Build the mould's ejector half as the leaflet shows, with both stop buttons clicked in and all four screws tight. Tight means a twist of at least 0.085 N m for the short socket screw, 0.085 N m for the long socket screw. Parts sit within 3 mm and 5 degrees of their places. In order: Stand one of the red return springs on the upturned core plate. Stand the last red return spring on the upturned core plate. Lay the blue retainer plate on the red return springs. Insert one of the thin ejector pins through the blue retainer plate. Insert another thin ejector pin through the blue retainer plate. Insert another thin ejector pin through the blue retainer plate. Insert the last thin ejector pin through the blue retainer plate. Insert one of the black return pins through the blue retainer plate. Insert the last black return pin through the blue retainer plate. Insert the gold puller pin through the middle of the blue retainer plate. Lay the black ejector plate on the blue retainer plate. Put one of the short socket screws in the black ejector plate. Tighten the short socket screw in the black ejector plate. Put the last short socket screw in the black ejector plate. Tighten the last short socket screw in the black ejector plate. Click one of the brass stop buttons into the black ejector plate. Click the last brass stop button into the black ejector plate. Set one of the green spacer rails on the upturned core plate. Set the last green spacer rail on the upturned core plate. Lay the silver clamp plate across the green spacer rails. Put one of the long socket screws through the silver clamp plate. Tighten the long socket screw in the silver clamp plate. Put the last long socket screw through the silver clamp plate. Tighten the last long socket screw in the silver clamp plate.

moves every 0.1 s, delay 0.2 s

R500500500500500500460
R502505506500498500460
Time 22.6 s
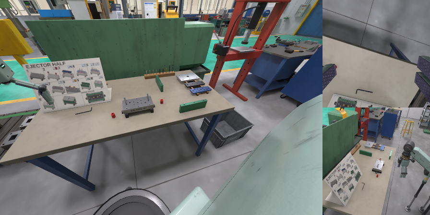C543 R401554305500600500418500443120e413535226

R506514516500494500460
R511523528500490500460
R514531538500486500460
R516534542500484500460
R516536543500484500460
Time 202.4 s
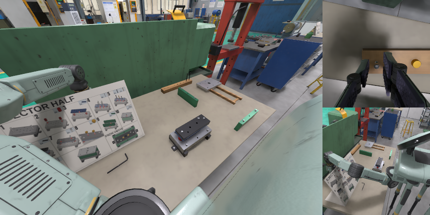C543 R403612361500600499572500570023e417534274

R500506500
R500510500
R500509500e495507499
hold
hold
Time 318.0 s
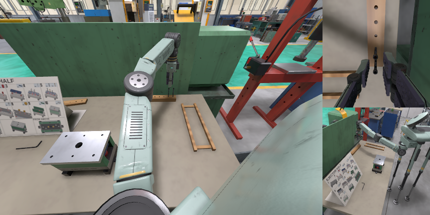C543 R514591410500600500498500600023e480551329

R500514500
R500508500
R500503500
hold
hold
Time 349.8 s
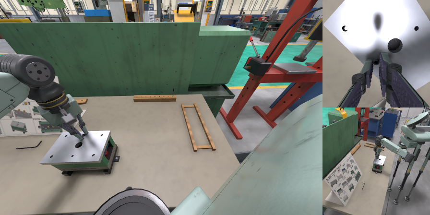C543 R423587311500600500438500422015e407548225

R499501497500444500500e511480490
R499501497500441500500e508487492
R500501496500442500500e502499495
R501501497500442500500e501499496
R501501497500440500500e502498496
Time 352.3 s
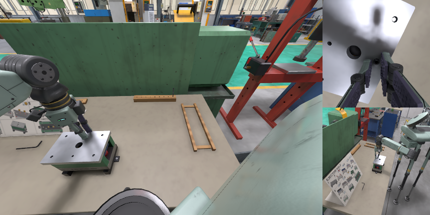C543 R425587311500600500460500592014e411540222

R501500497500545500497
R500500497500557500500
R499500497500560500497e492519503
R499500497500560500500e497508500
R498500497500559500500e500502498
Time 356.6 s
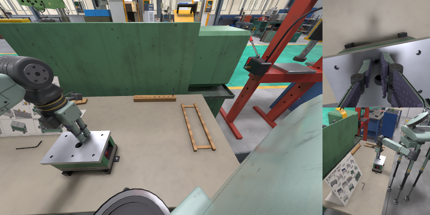C543 R423587309500600500599500484014e411542221

hold
hold
hold
hold
hold
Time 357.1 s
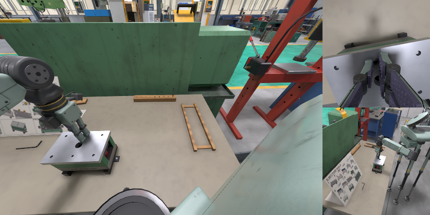C543 R424587309500600500599500484009e411542221

hold
R498500501500525500500
R497500501500545500500
R498500501500536500500
R499501501500514500500
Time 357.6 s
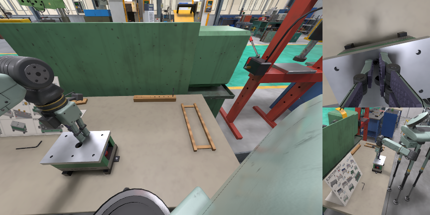C543 R423587309500600500593500462009e408547222

hold
hold
R499501501500519500500e498504501
R498501501500535500500e499502501
R498501501500528500500
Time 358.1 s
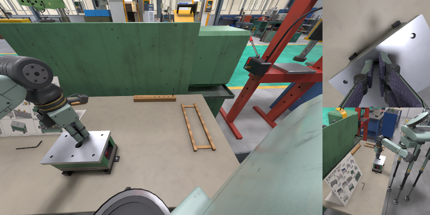C543 R423587309500600500581500441008e407549223

R499501501500512500500
hold
hold
R499501501500520500500e500500501
R498501502500536500500e501497500
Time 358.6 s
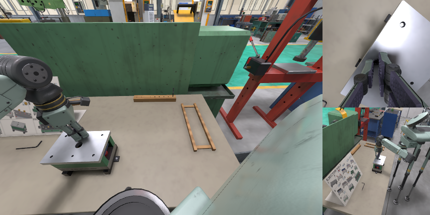C543 R423587309501600500558500419008e407550224

R498501502500529501500
R499501501500512501500
hold
hold
R499501501500520500500e499502501
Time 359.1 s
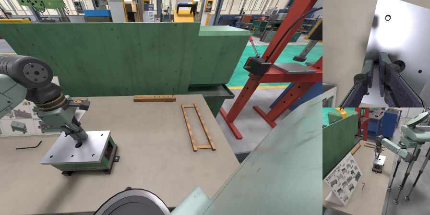C543 R422587310500600500527500404008e407549224

R498501502500536500500e500499501
R498501502500529500500
R498501501500511501500
hold
hold
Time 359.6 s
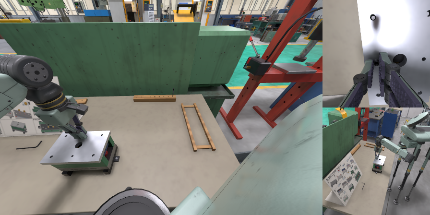C543 R423587310501600500493500400008e406550224

R497501501500500501510
R497501501500500501506
hold
hold
R502496502
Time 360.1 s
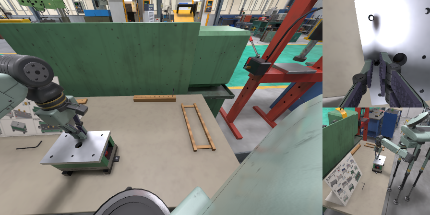C543 R422587310500600500492500400015e407550225

R507486506
R517483516500496500508
R529488528500490500500
R537495538500484500500
R540499541500481500500e505482546
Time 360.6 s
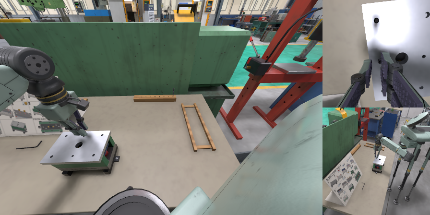C543 R427582315500600500496500400017e408544232

R540501540501481500500e504491549
R541502541501482500500e503500553
R541502541501483500500e506502555
R541503540500483500500e509504555
R541502541501483500500e513504555
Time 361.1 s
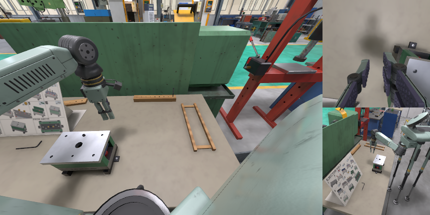C543 R448582336500600500528500404023e410539259

R541503541501483499500e517502552
R540503541501483500500e520507552
R540503540501484500500e524505550
R540503540501484500500e529500545
R540502541501483500500
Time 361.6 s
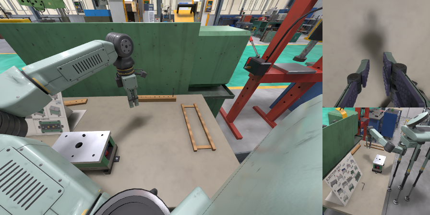C543 R469583357500600499556500417023e420541287

R541502541501483500500
R540502541501484500500
R540503541501483500500
R541503542501483500500
R540503541501483500500
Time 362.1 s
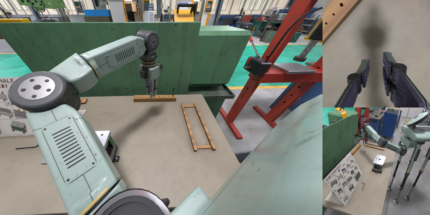C543 R490584378500600499578500437023e441540309

R540503541501482500500
R540505541501480500500
R539507540502480500500
R533509535502484500500
R525511526501492500500
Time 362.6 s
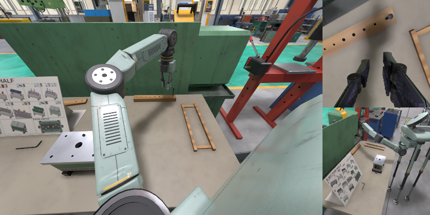C543 R511586399500600499594499466023e470544325

R514510517
R506506508
hold
hold
hold
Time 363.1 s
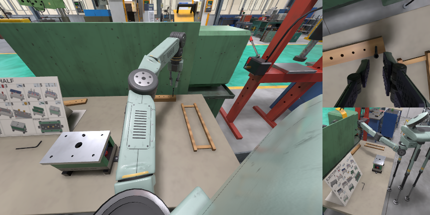C543 R521590409500600499597500476023e484549329

hold
R499509500
R499517499
R499519499500501501500
R500515500
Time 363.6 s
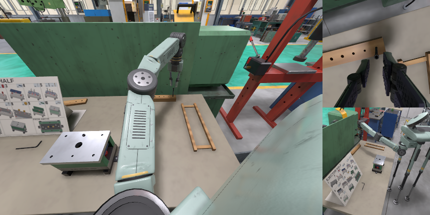C543 R521592409500600500597500476023e482550329

R500509500
R500503500
hold
R501499500500500499485
hold
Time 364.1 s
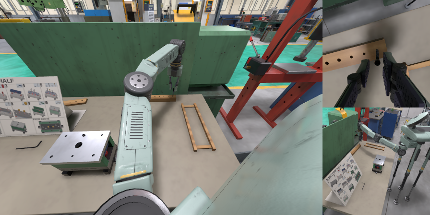C543 R520598409499600500597501475023e480551329

R500500500
hold
hold
R500500500500500500496
hold
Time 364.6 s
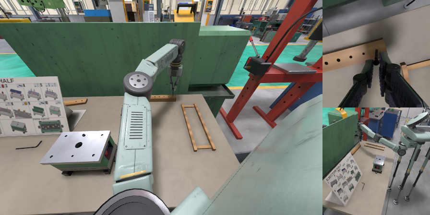C543 R521597409500600500597500475009e480551329

hold
hold
R500500500500500500504
hold
hold
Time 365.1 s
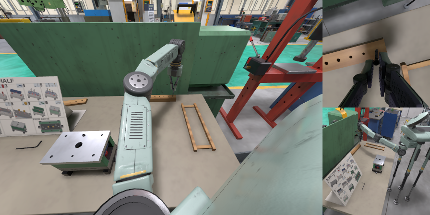C543 R521597409500600500597500475009e480551329

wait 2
R500493500
R500486500
R500481500
R499480499
R495474495
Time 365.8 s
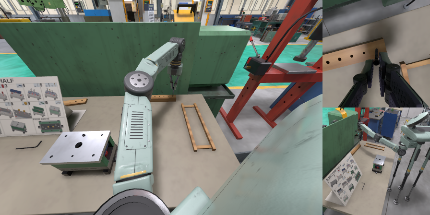C543 R521594409500600500597500475009e482550329

R490468488500499501500
R482468478500492501500
R475473469500484500500
R469480463500477499500
R466484458499473499500e444485474
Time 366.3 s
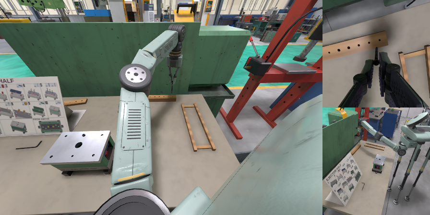C543 R515580402499600501598501482009e472540323

R466488457498472499500e447491473
R465491457499474500500e450498474
R464492457499475500500e453497469
R465492456499476500500e456500468
R465492457498476499500e460502468
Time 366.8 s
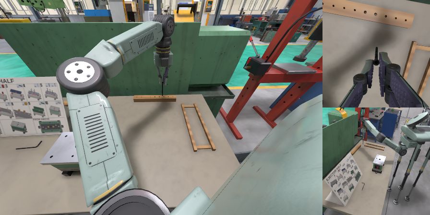C543 R498573381499600502596500528009e444535308

R465492457498476499500e463499463
R465492458499476500500e468494458
R465491456499476500500
R465492457499476500500e472500458
R465493457498476500500e473507461
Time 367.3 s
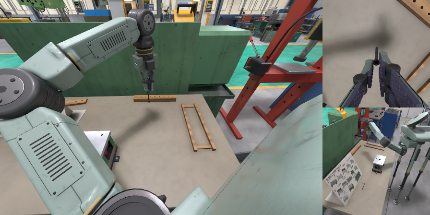C543 R480568359499600502576499565009e425533287

R465493458498477500500e476505457
R464492457499476499500e480500451
R464491456499476499500e484498446
R465492457499476500500e489499447
R466492458499476500500
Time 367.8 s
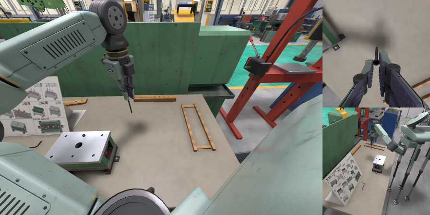C543 R462564336500600501542499591009e414534263

R465491457499476500500
R464491456499476500500
R464492456499475500500
R465493457500473500500e504505448
R465495457500472500500
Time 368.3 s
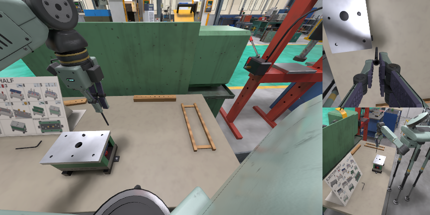C543 R444560314499600500501500600009e412534234

R466499459500474499500e505512456
R469503463499478499500e504514463
R477510473499486500500e506510469
R485514482e506507477
R493511491
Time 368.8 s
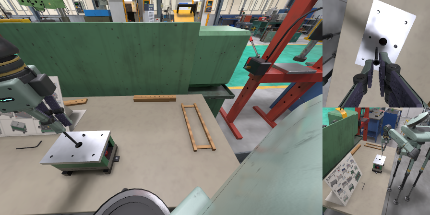C543 R427559294500600501458500591009e415540212

hold
hold
hold
R502501501500501499500
R504502502499501499500
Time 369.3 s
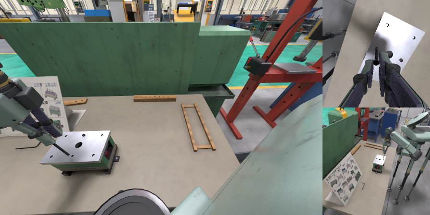C543 R424563290500600500456500590009e416541209

hold
R501501501
R500503500
R500506500
R500508500
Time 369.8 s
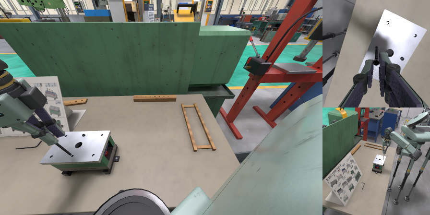C543 R426564291500600499457501590009e415541210

R500507500
hold
hold
hold
R500506500
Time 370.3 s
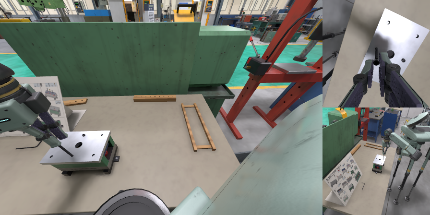C543 R426566291500600499457501590009e415542209

R500513500
R500519500e502503492
R500521500e507496489
R500523500e505499490
R500523500
R500523500
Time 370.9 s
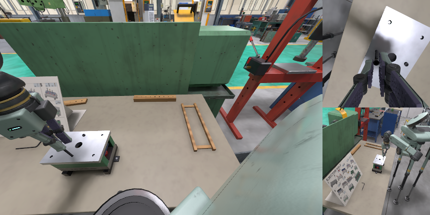C543 R426575291500600499457501590009e416543206

R500522500
R500518500
R500513500
R500507500
R500502499500504500500
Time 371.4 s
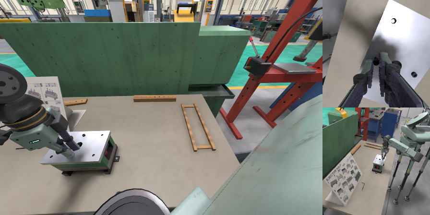C543 R426585291501600499457501590009e415547204

R500500499501523500500e498505500
R500499498500545500500e497506500
R499499498500557500500e499503500
R499499498500558500500e501500498
R498499498500558500500e502499497
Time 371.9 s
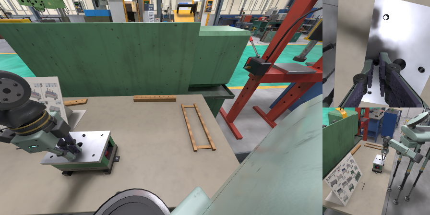C543 R426587290500600499498501600009e414549204

R498499498500557500500e500502498
R497499498500558500500e502500496
R497499498500558501500e503498496
R496499499500559501500e503497496
R496499499500558500500e502498497
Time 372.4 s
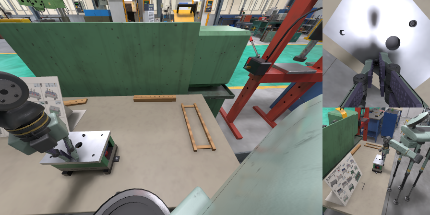C543 R425587289500600499585501552009e415549203

R496499500500557500500e500501498
R496499500500558501500e500502499
R496499501500558501500e501499499
R496499501500558500500e501498499
R496499502500558500500e499501501
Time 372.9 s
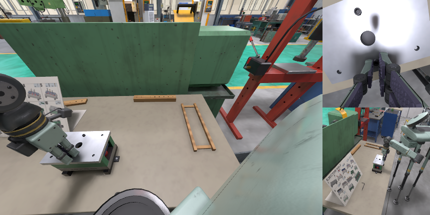C543 R424587289499600500587501452009e415549202

R497499502500558501500e498502502
R497499503500558501500e500498501
R498499503500558500500e501496501
R498499503501558500500e497504504
R499499503501555501500e498501502
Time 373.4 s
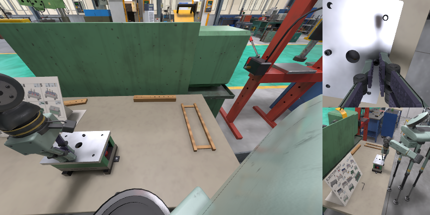C543 R423587290500600501502501400009e415549203

R499499502501536501500e501496501
R498499501500514501500
hold
hold
R498499501500499500510
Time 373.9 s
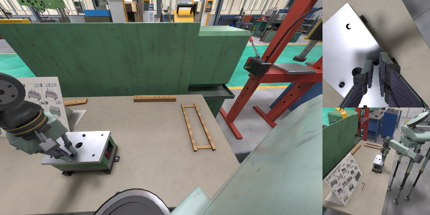C543 R423587291501600501443501418009e415549203

R498499501500495500506
R499500499500476500500
R499500497500455501500
R500499496500443501500e515481491
R500500497500442500500e505495495
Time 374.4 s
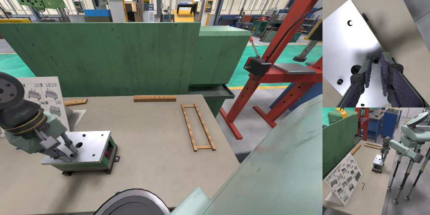C543 R423587291501600501463501407015e418545202

R501500497500442500500e501501497
R501500497500441500500e501500498
R502500497500440500500e503498497
R502500498500442500500e501500498
R503500499500441500500e498503500
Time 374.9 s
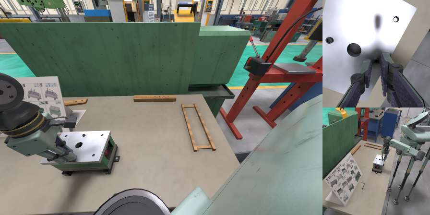C543 R423587289499600500562501421015e420542200

R503500499500441500500e497504501
R503500500500441500500e501497500
R503500500500440500500e501497501
R503500501500442500500e499500501
R503500502501441500500e497504502
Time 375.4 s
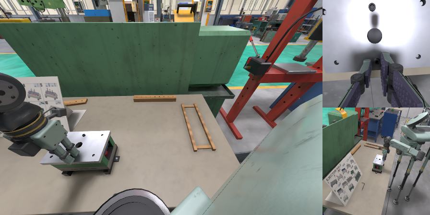C543 R425587288499600499599501515015e420542200

R503500502501441500500e496505503
R502500503500442500500e499499502
R501500503500442500500e500497502
R500500503500440500500e499499503
R500499503501440500500e496503503
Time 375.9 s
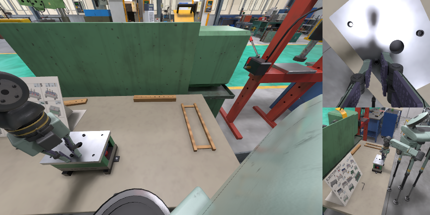C543 R426587290500600499536501593015e419542201

R500500503501445500500e499500502
R500500502500464500500
Re500499501
hold
hold
